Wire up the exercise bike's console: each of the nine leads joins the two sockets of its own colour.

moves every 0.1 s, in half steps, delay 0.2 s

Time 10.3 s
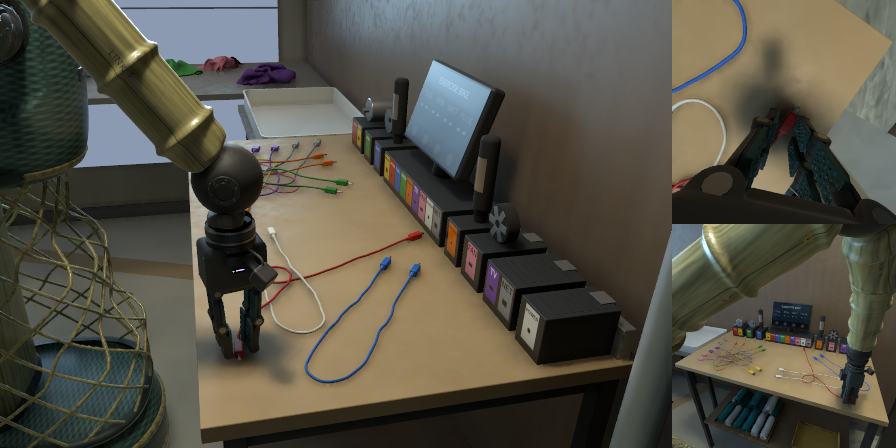C526 R468627423500600500409500458023e390477426

hold
R499480502
R499460504e480480505
R499440510500492500500e476464512
R499432520499480502504e487452528
R504448542499456502500e498458531
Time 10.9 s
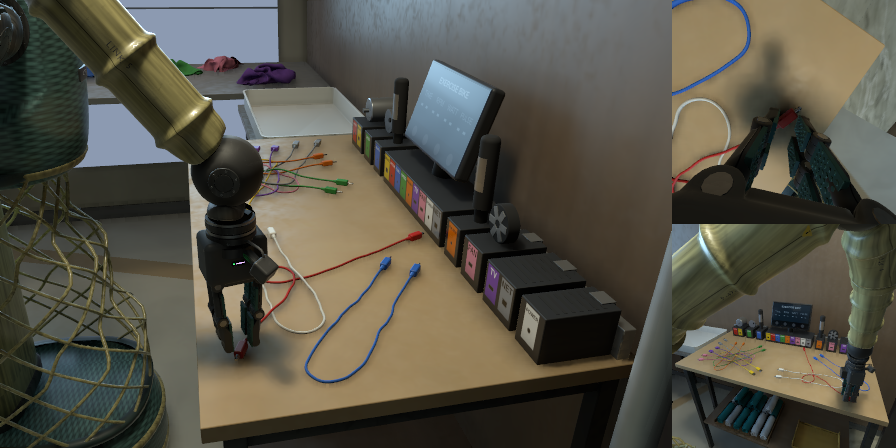C526 R468622423501600500410501457023e387473427

R504474565500432500507e509474527
R504490580500418500500e506494510
R504494582499414502503e498510491
R505498578499414502500e496520483
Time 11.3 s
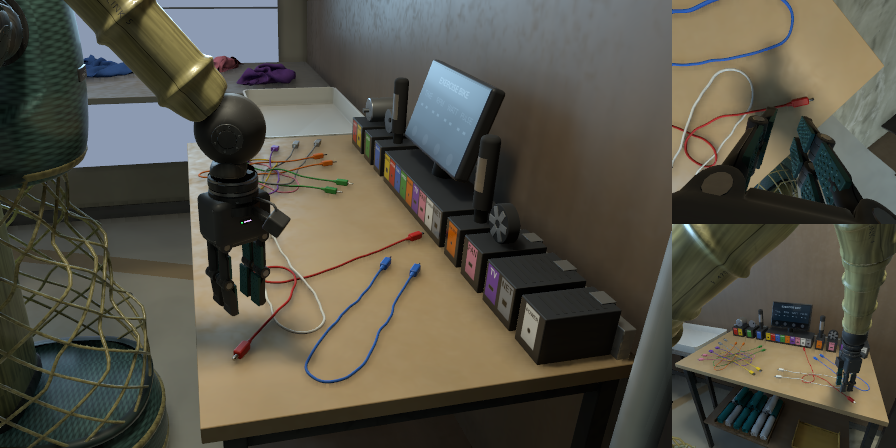C526 R469613433500600500433500426031e388466433

R505498578502412501503e497520481
R506496580502412501500e500520484
R505492584500412500504e504522485
R503492585500412500500e509524488
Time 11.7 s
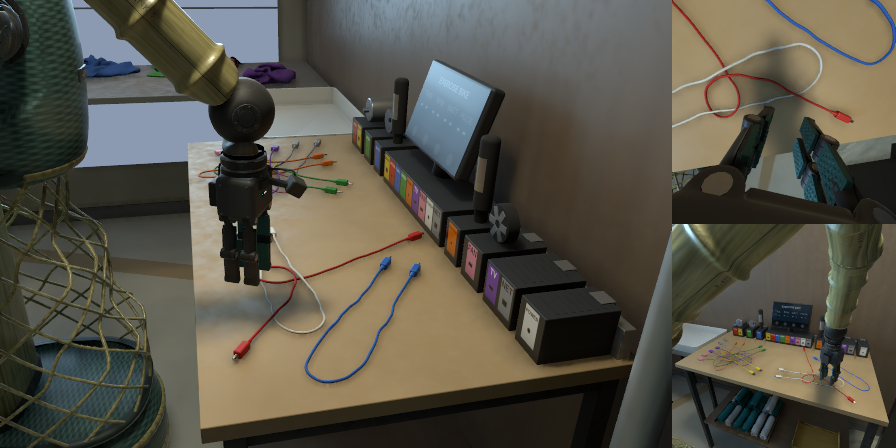C526 R470612450500600500493500400037e388470430

R506492582502412501503e513524489
R506496580502412501500e519526492
R506498580502412501503e524524496
R504496582500412500500e527522501
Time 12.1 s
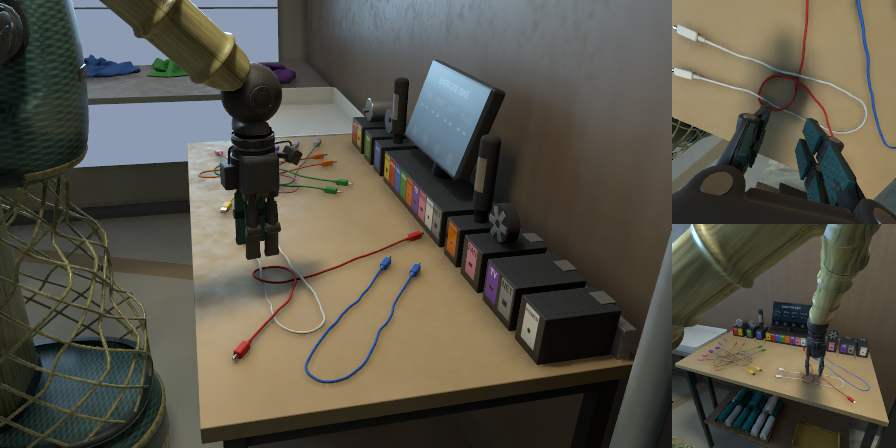C526 R471610468500600500556500417045e391474429

R505494584500412500504e530518504
R503494583502412501500e535518509
R506496580502414501503e538514514
R506502582502414501500e544514520
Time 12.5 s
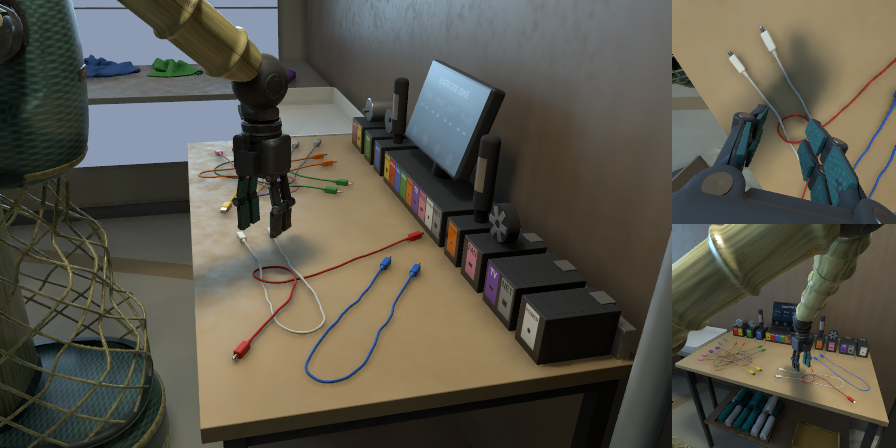C526 R472610486500600499595500470052e398478430

R504510580502420501500e547514525
R504524565500444500500e549514527
R502536542500472500500
R501530521502490501500
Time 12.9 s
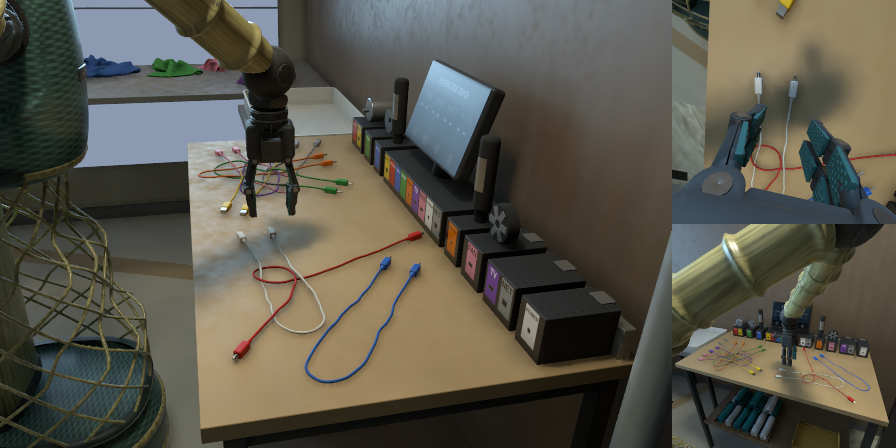C526 R473611503500600500596500530055e409480436

R500514508
R499504502
hold
hold
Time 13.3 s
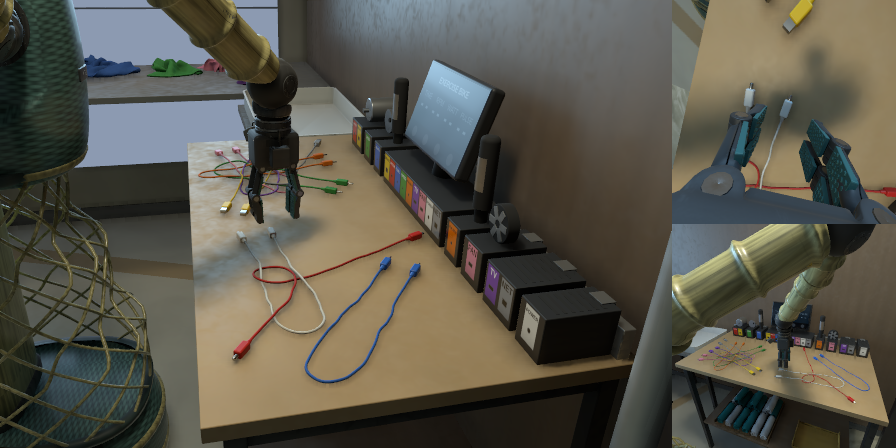C526 R474616507500600500593500537055e412482438

hold
hold
hold
R500498500
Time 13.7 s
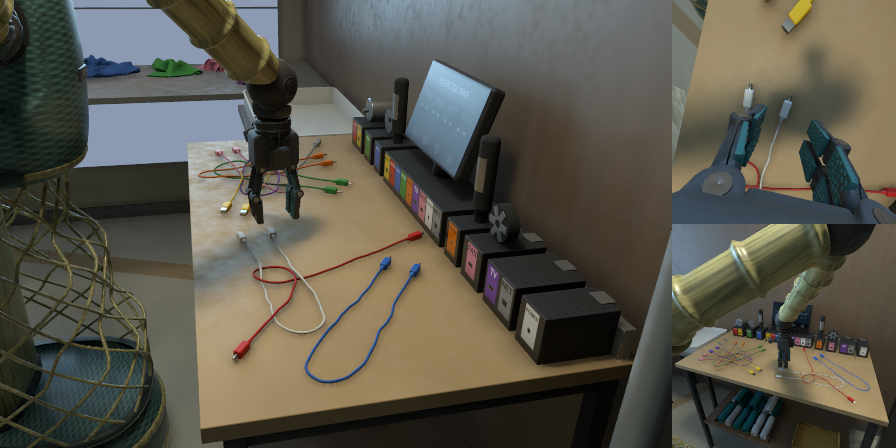C526 R474616507500600500593500537055e412482438

hold
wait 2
R498512501500502500470
R496526501500504500468
R496540501500506500500
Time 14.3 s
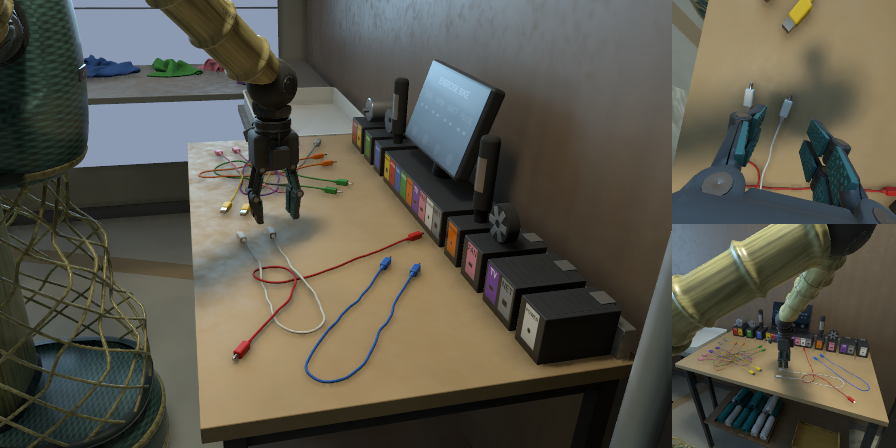C526 R474616507500600500593500537055e413482438

R498546501500508500500e526516511
R498538501e521516507
R498522501e513510505
R498510501e504504501
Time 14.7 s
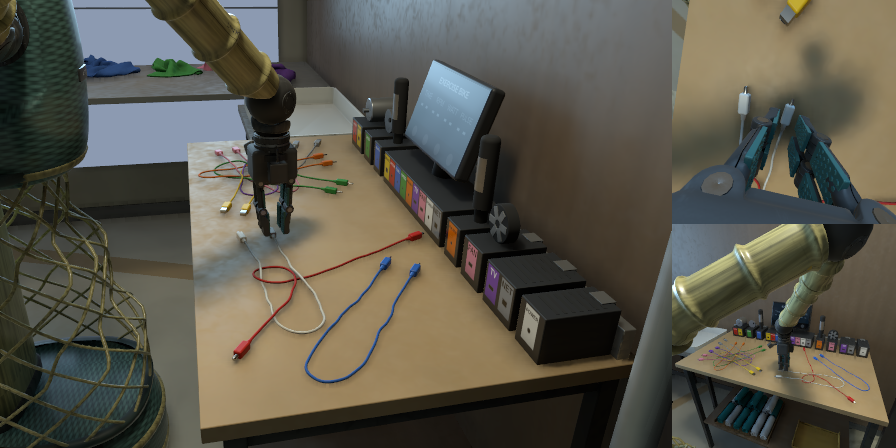C526 R473625507499600500595500532023e418485440

Re502502501
hold
R499498502500500500477
hold
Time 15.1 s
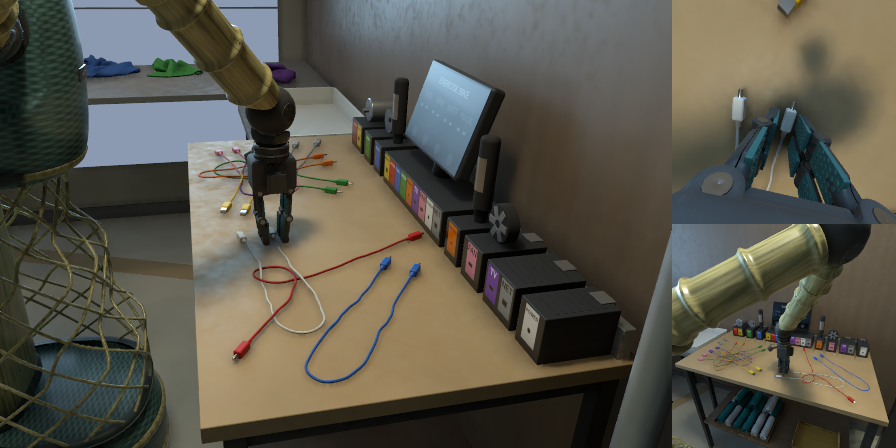C526 R473627507500600500595500532023e418486441

hold
hold
hold
hold
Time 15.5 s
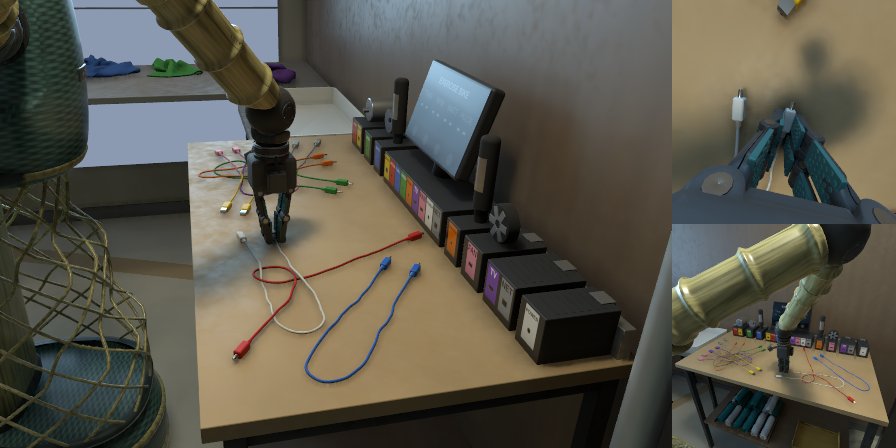C526 R473627507500600500595500532012e418486441

R500484500
R500462500
R500430500e461474484
R503406497498502499500e448468478
R515402483498510499500e446470478
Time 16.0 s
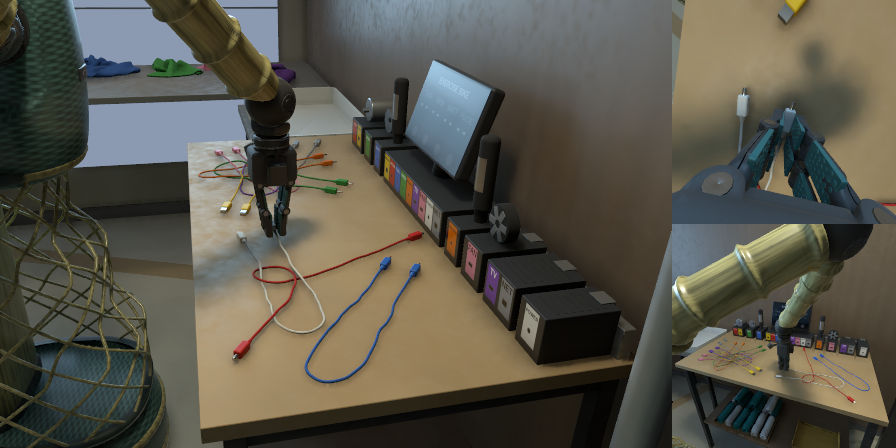C526 R473619507500600500595500532012e414482439

R532418465500520500500
R556452442499532502500
R574484422499542502500e496508491
R583502412500548500500e508518494
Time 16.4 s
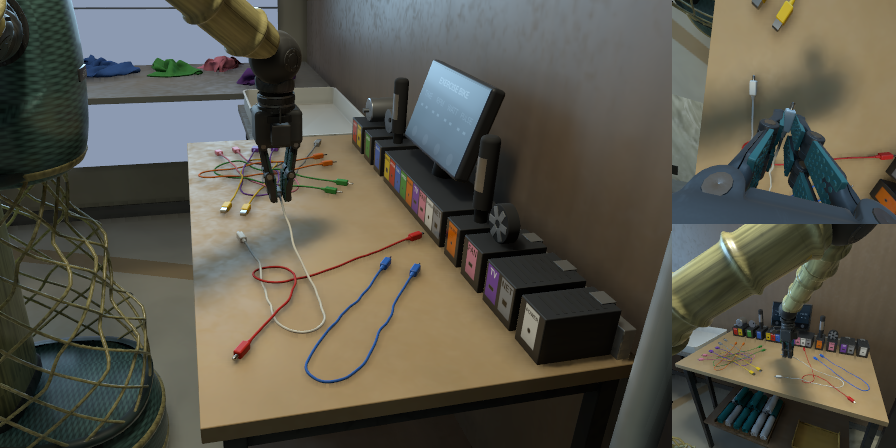C526 R479602499500600500598500518012e404478434

R581508410499550498500e515518498
R581510410499550498500e522518504
R583510412498550499500e527520507
R585510412498550499500e532524510
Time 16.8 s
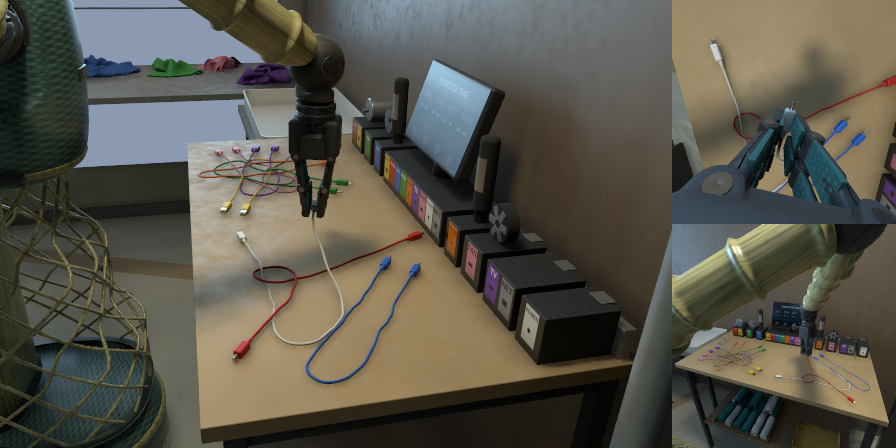C526 R499604477500600501597501477012e407482433

R585510411499548498500e536524513
R583510410499548498500e539526516
R583508412499550498500e544530520
R583508412499550498500e548536521
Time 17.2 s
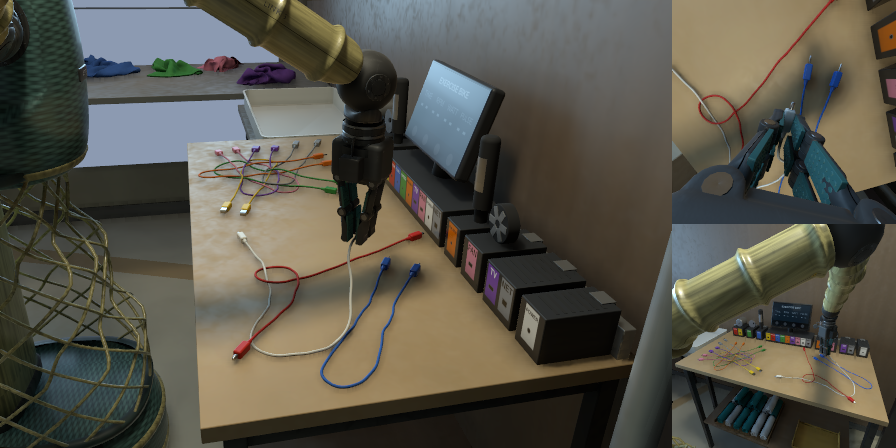C526 R515606460499600501585501448012e415488436

R583510410496550499500e553542526
R583510410496548499500
R583510412499548498500
R582510416499548498500
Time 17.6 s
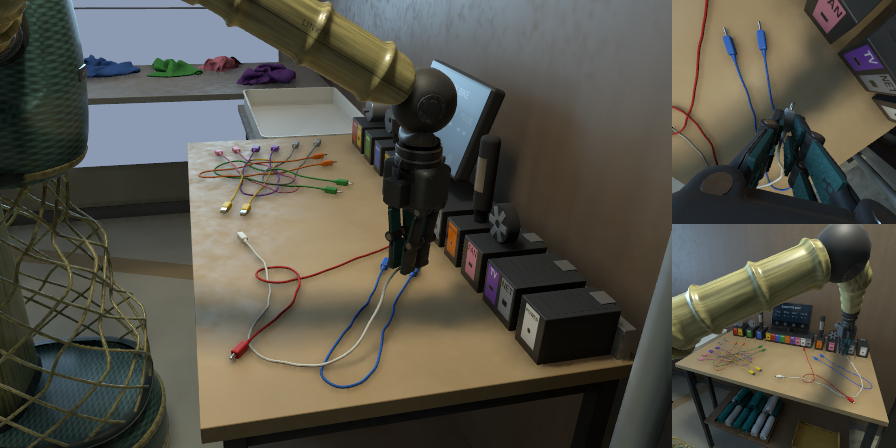C526 R533608440499600500561501420012e426497441

R579512419499548498500
R571522432498540499500
R559534447496530499500
R542544472497518497500
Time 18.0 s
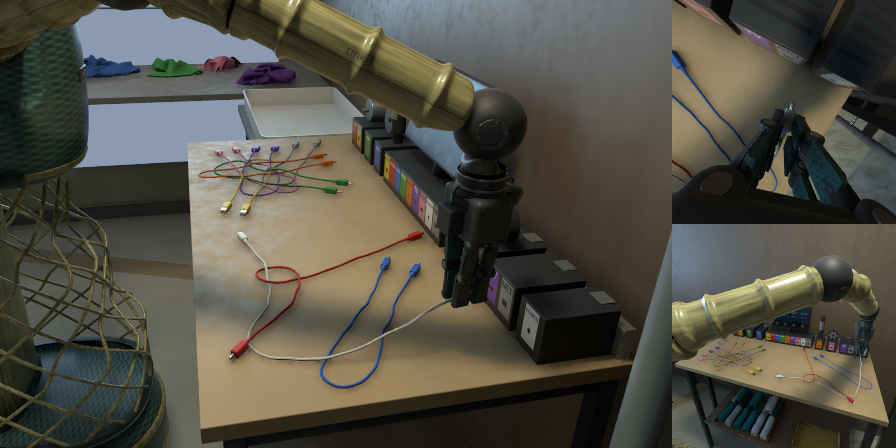C526 R550610423499600501531501405012e440514450

R524546494499508498500
R510532503
R503514503
R501502502
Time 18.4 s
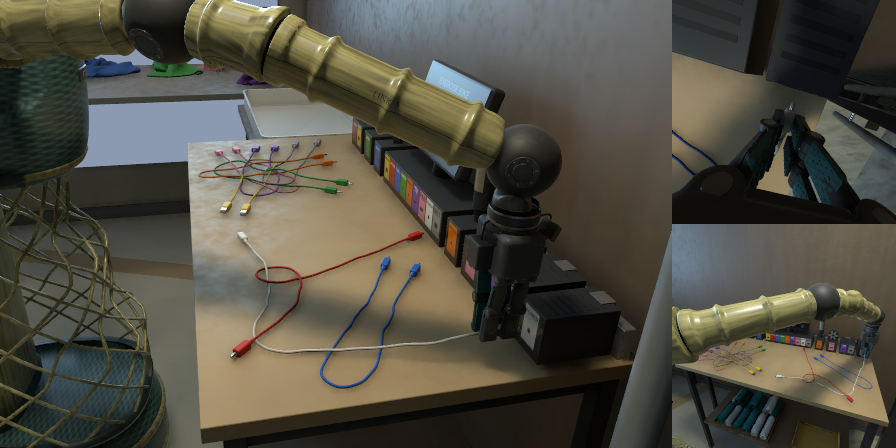C526 R556619419500600500522500403012e447528456

hold
hold
hold
R499498502
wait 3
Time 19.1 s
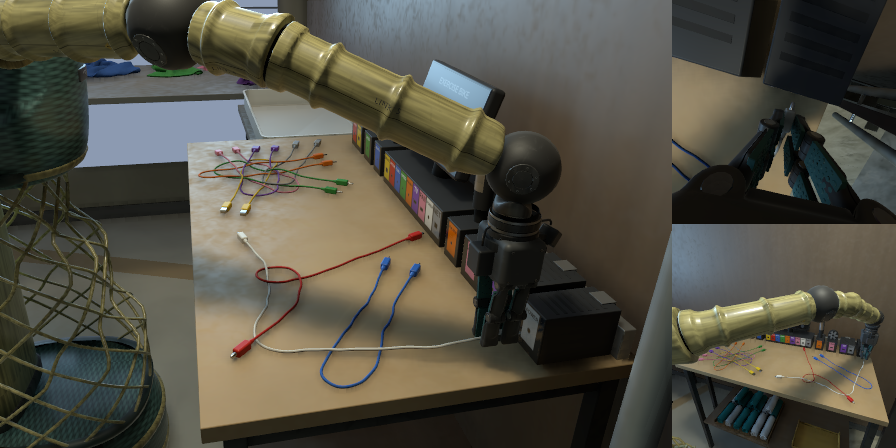C526 R557620419500600500523500403012e447528456

hold
hold
R499496504
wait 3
R503498503
R509498504
R511498507
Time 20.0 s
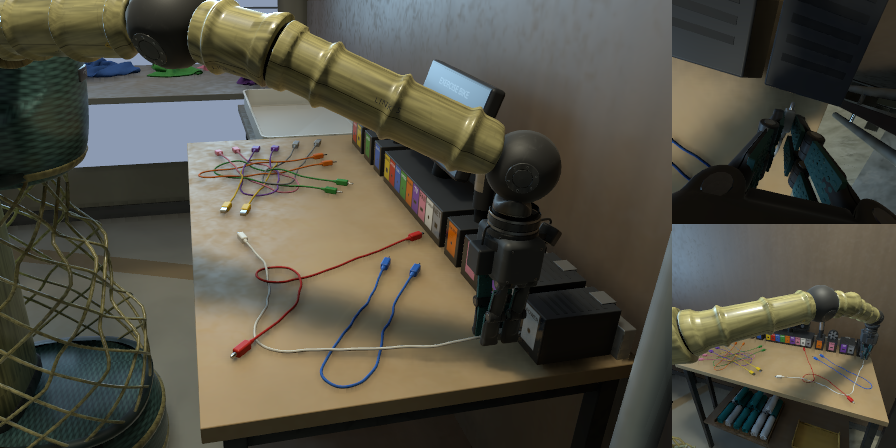C526 R557620419500600500523500403012e448528457

R511498507
R509498504
R508498502
R512498503
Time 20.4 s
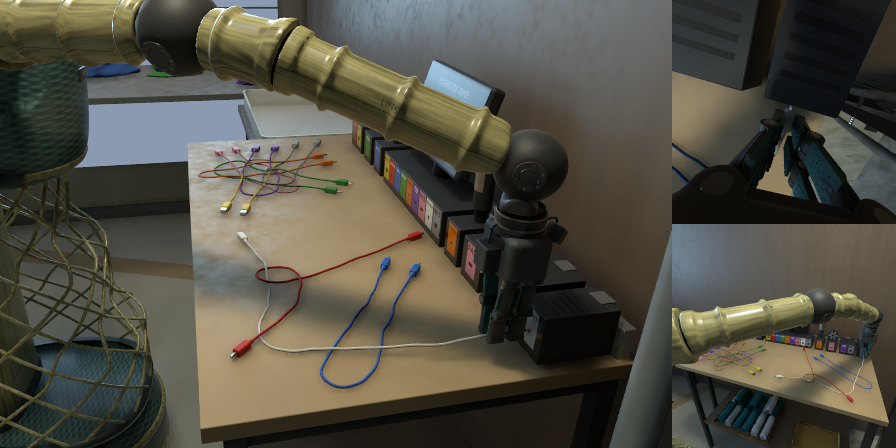C526 R560619420500600500523500403012e450532460

R513498505
hold
R505498505
hold
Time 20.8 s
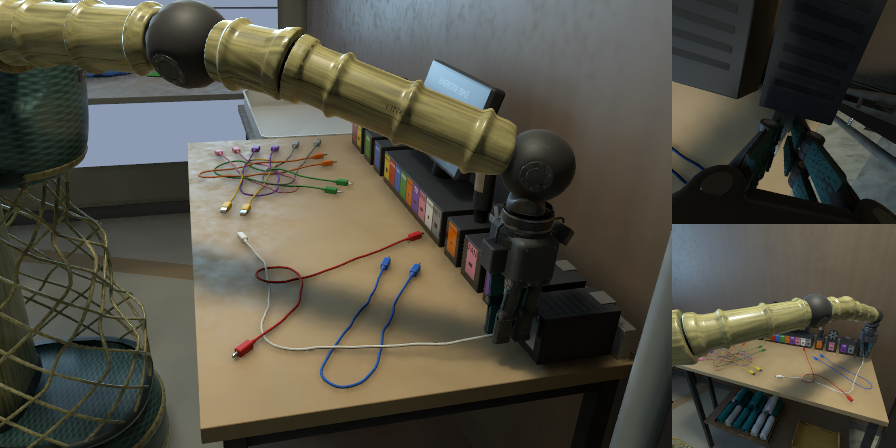C526 R561619420500600500522500403012e452536462

R505498505
hold
hold
R507500506
R511500507
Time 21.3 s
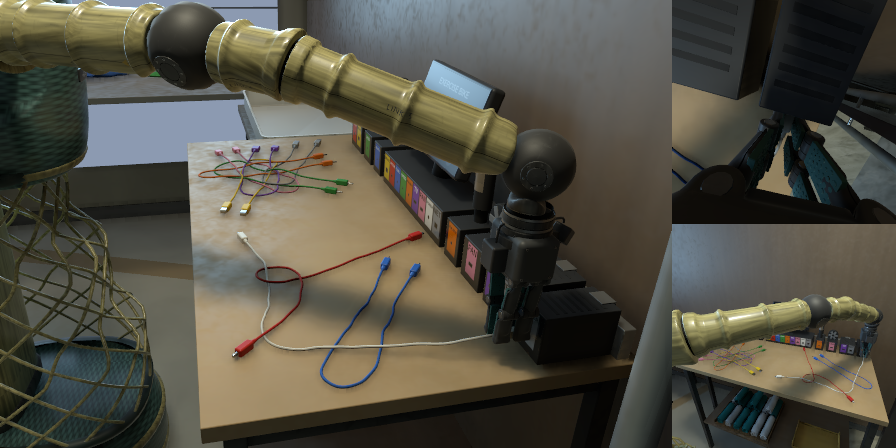C526 R561619420499600500522500403012e452536462

R516500508
R520500509
hold
hold
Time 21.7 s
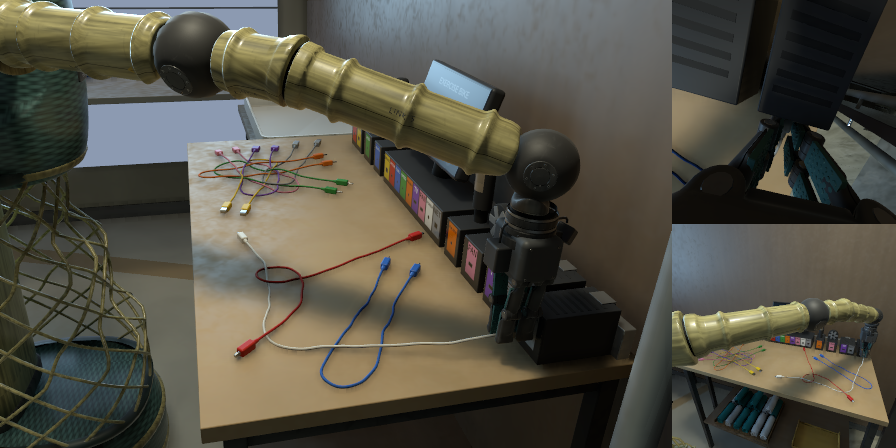C526 R562619420499600500523500403012e454542466

R507500504
R499500504
R498500506
R498498506
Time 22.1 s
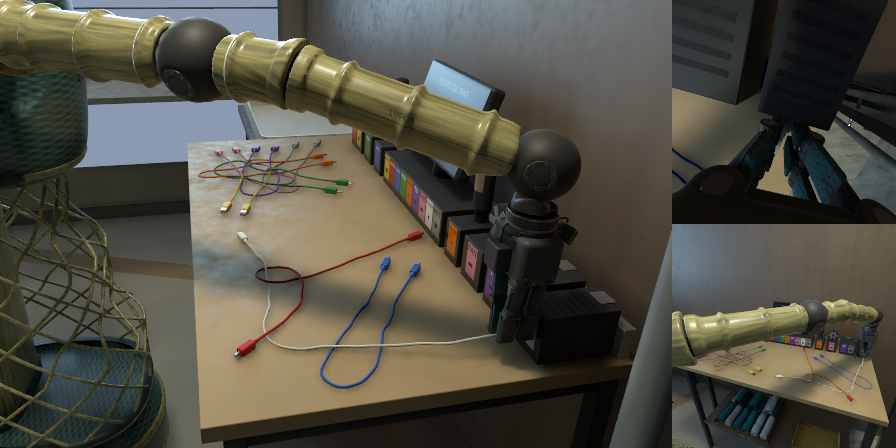C526 R562619420500600499523500403012e453539464

R500498506
hold
R500498506500498500510
R500498506500498500509
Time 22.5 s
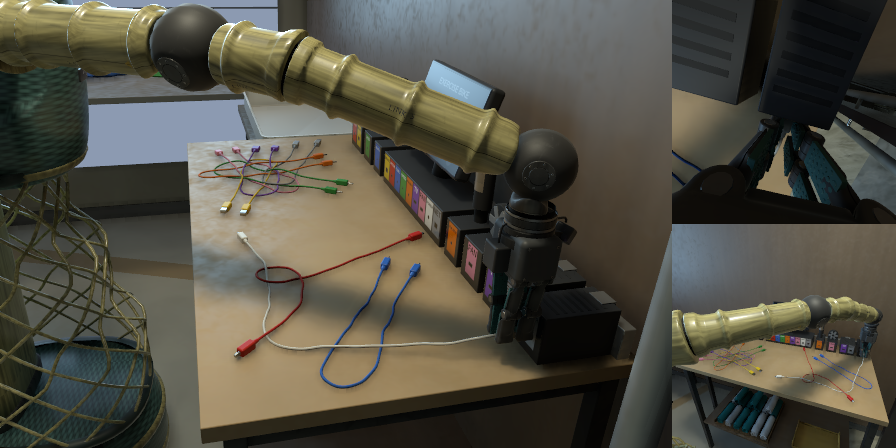C526 R562619420500600499522499403012e452537463

hold
hold
R498496501
R496482501
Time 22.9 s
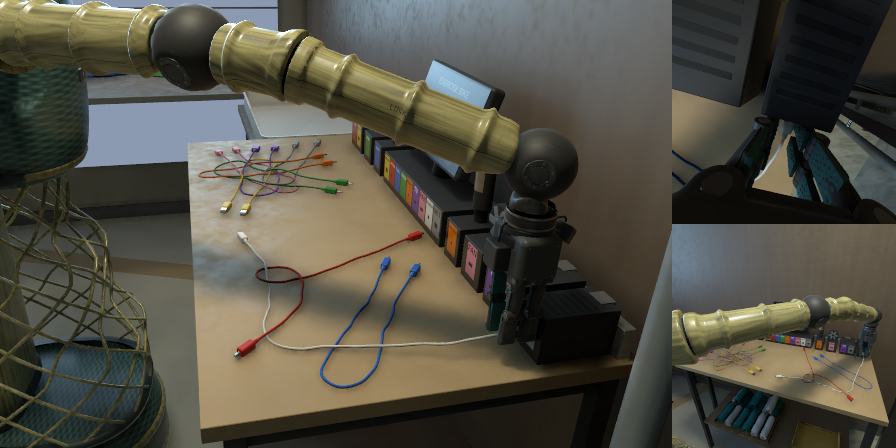C526 R562619421500600499523499403021e452537463

R491464502500500500503
R475448508500498500500e463430453
R457444516500496500506
R446452540501492498500
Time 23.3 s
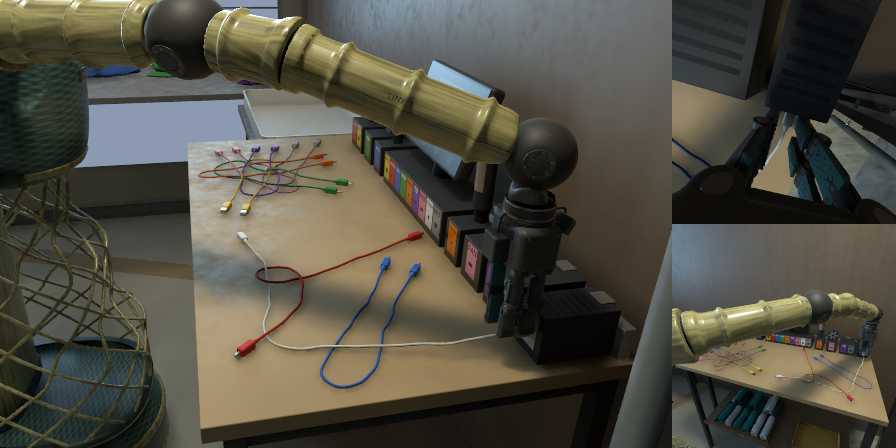C526 R560614421500600499524499403024e449528458

R443472570500488500500
R448486596499486502505
R464494617499486502500e477446494
R475498628501486502505
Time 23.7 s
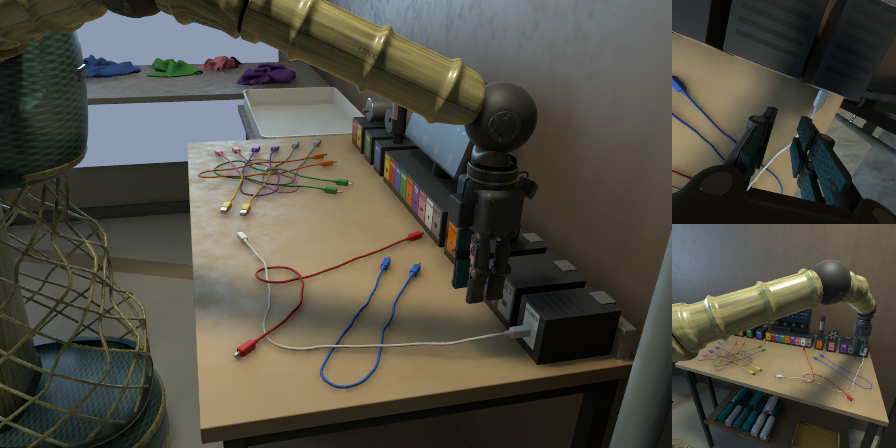C526 R547607438501600499532499405034e437506449

R480500631501488502500
R483502630502488501505
R481504627500488500500e510468534
R479504627500488500505e513472536
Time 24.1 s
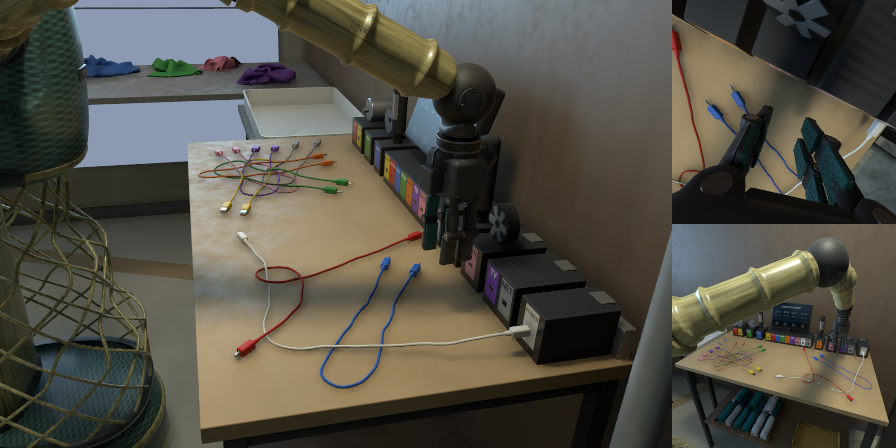C526 R544607462500600499540499408045e436497453

R481502629502488501500e516474541
R481502627502488501505e519478546
R480510623501488502500e522484549
R483522605501490502500e523494545
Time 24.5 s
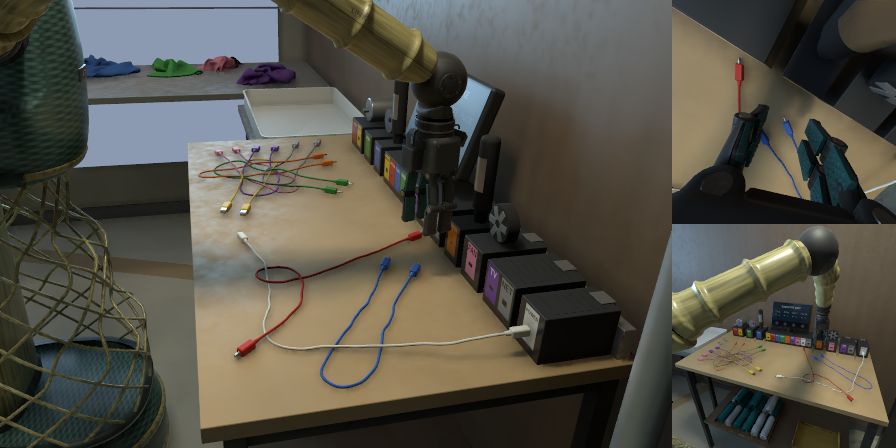C526 R540608490501600499548499412056e439491462

R490536572500494500500e523508533
R496536540
R498522516
R501508504
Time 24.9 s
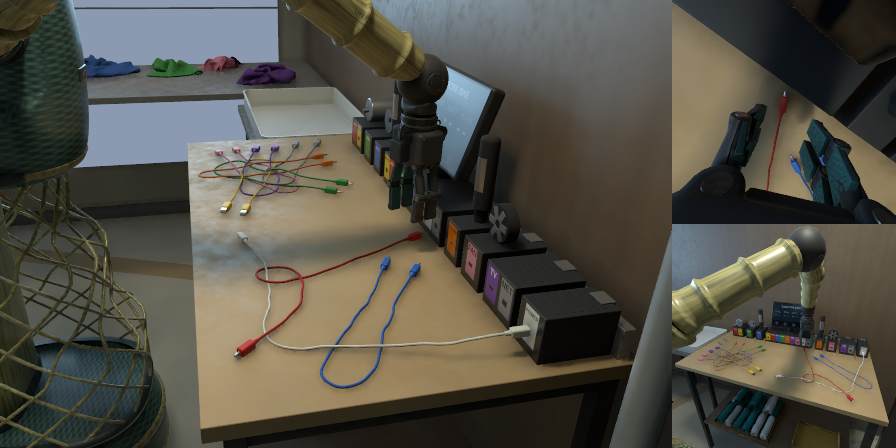C526 R537615506500600499553499415056e444491470

hold
hold
hold
hold
hold
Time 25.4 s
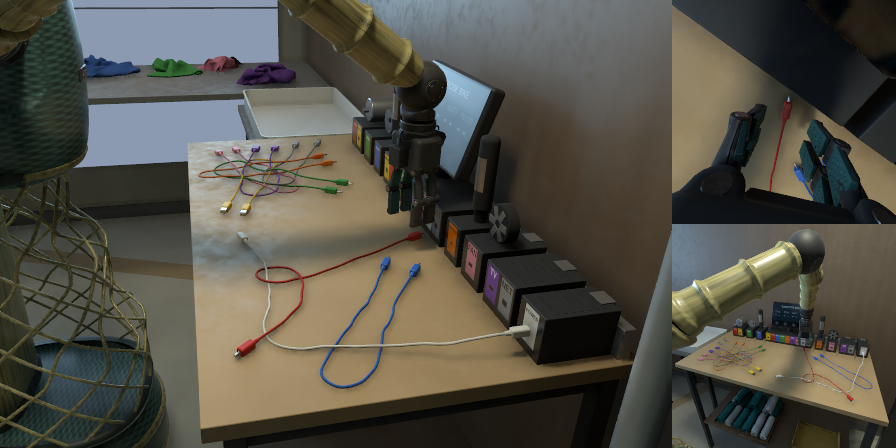C526 R537616507500600499553499415056e445492471

hold
R500500500
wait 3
R498512499500496500467
R496526499502490501466
R497544497502488501500
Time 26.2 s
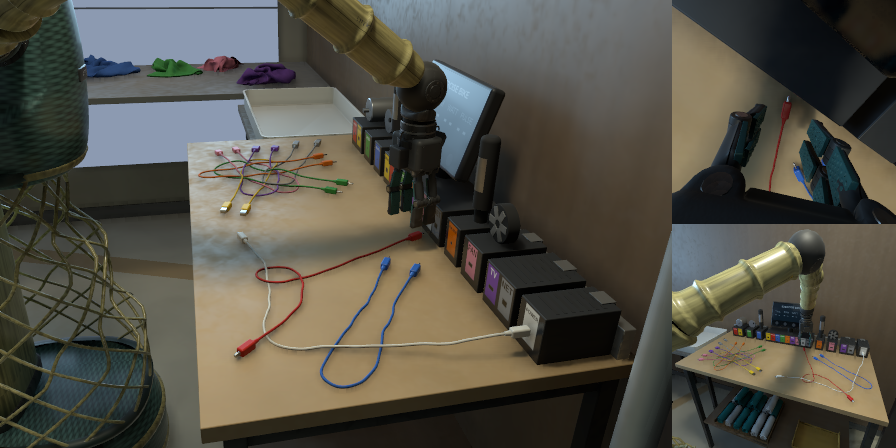C526 R538616507500600500553499415055e445493470

R499552498500490500500
R498542499500494500500
R499524502
R499508502
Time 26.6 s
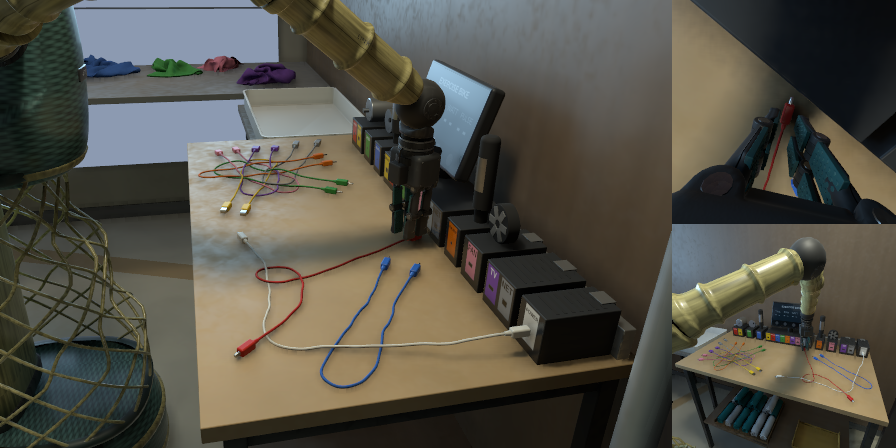C526 R537626506500600500559500419022e447498470

hold
hold
R499502502500498500478
hold
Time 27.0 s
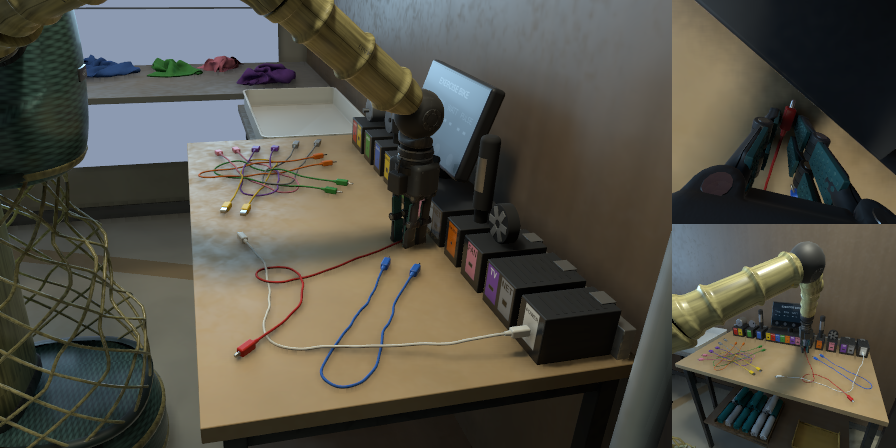C526 R537627506500600500559500420021e447499471

hold
hold
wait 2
R498486499
R496468493
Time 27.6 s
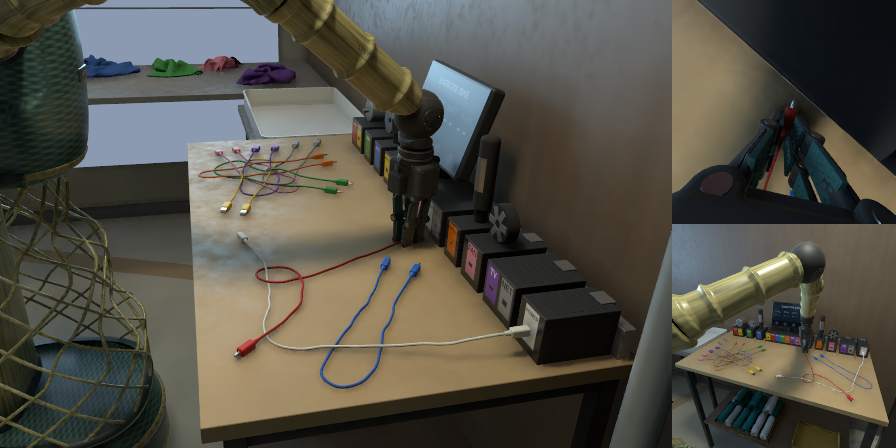C526 R537627506500600500560500420012e448499470

R489438480500504500500e472466474
R479418468500508500500e460454465
R469410451500522500500e448442460
R461416436498542501500e442440460
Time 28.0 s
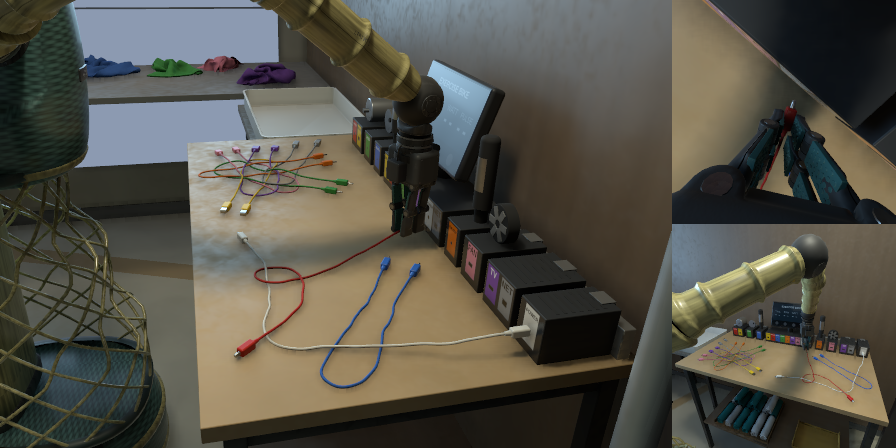C526 R535616502501600501558500418012e442492466

R456426424499562502500
R451440419499576502500
R451454419499582502500
R452464421498584501500e450450485
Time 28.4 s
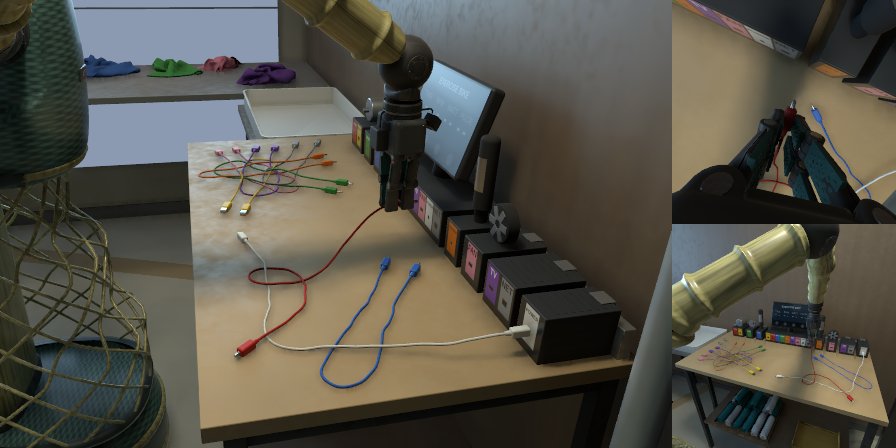C526 R524599484501600501512501401012e428479457

R454474422498586501500e455456488
R454482422499588502500e460460496
R454488422499586502500e465462501
R456494424498586501500e470466505
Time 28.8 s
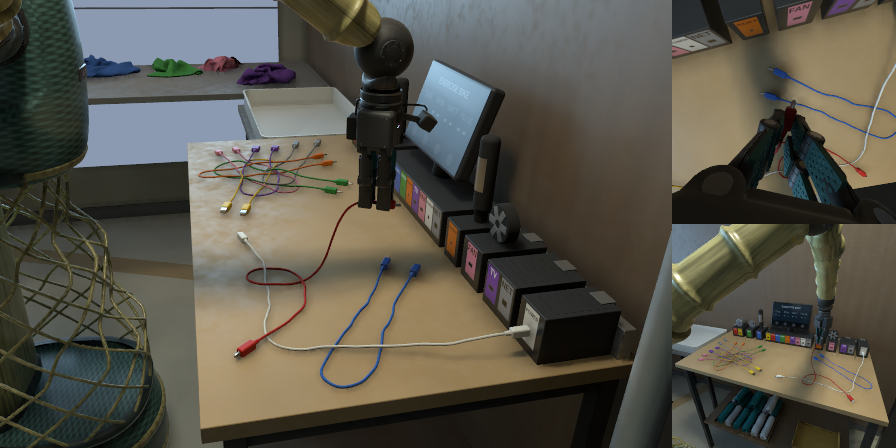C526 R515595470500600501457501410012e418469454

R456498422498586501500
R454506422498584499500
R455512420498584499500
R453518418499584502500e490486506
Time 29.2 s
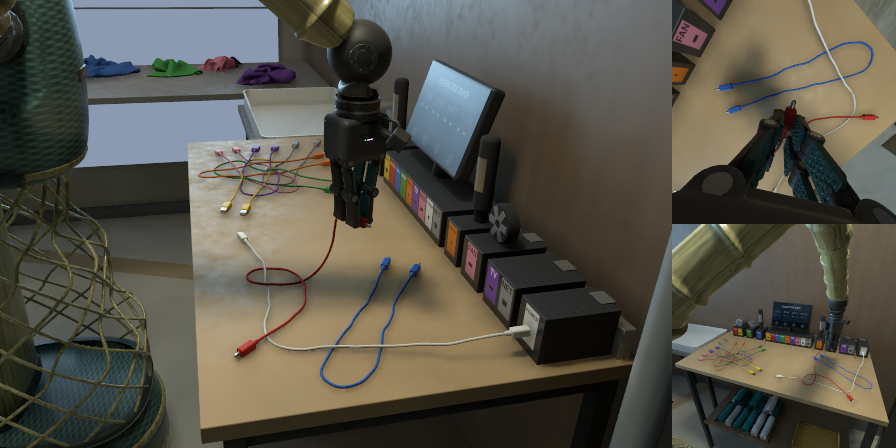C526 R505595452500600500411500454012e412462455

R450526413499584502500e492496498
R449538408498580499500e499502496
R451550411498568499500e505512489
R453560418498552499500e507524479
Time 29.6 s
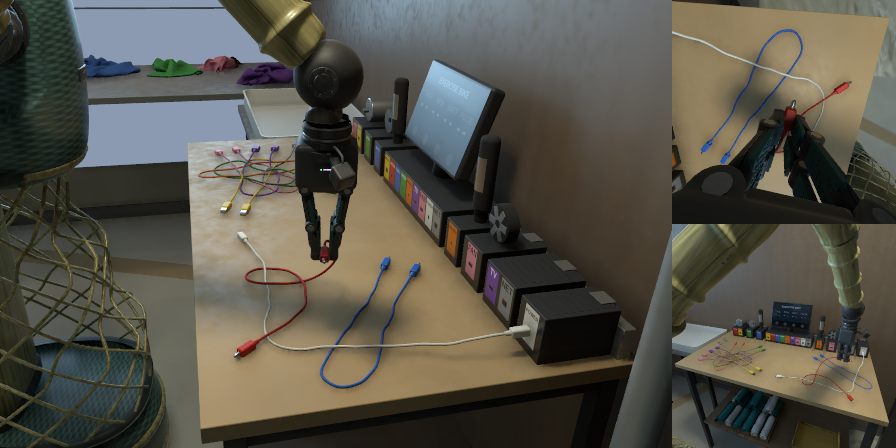C526 R495601433500600501401500515012e410461455

R457572427498532499500
R463576437500516500500
R471574453500506500500
R481564468
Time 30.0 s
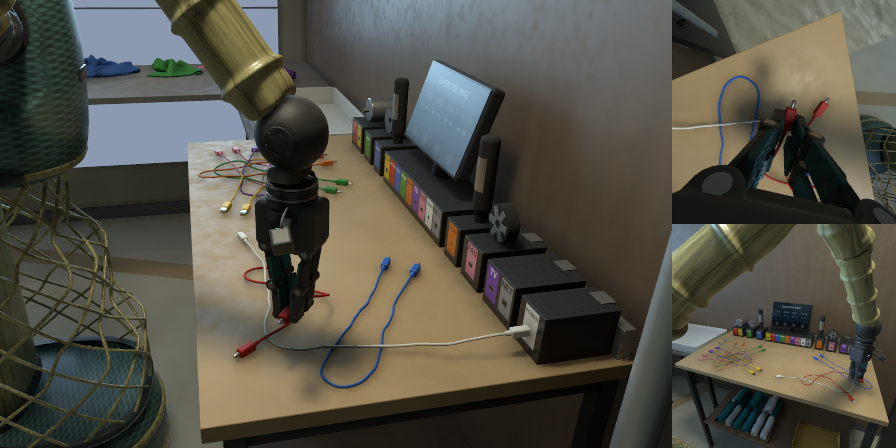C526 R485618416500600501409500542012e412469448

R489544485e509530482
R495524495498500499511e505518489
R496508501
hold
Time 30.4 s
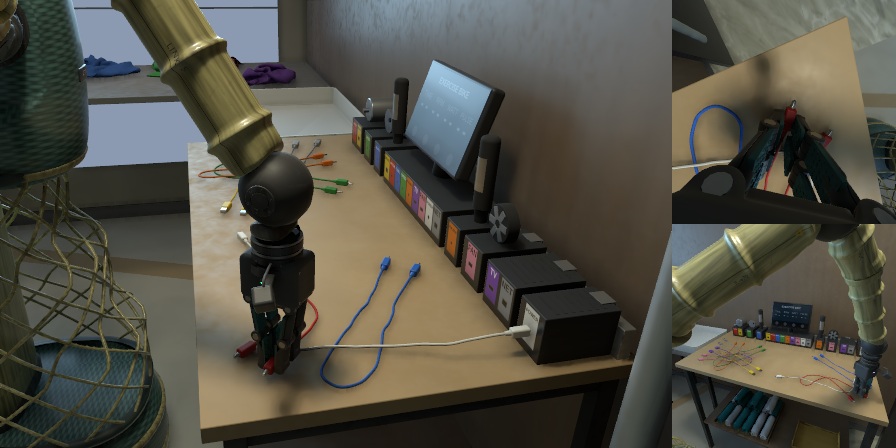C526 R483627412500600500409500542017e414475444

hold
R499498502
hold
hold
